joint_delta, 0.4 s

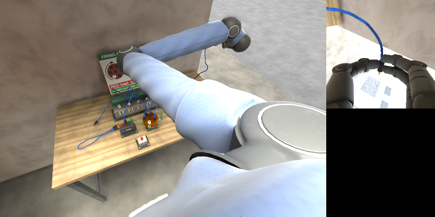R joints 76 1 83 121 54 -81 -148, 604 -878 527, 76 -60 -24, 38 11 92, 4, tips 0 -14 157, 15 10 160, -15 16 160. Torso joints 938. Base. Head -38 50. Camera 118 -56 899, 50 -40 -77, -62 -78 0

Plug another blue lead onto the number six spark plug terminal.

R634462621480316625558496t500514491i500487492m500485492 T501 B500500500
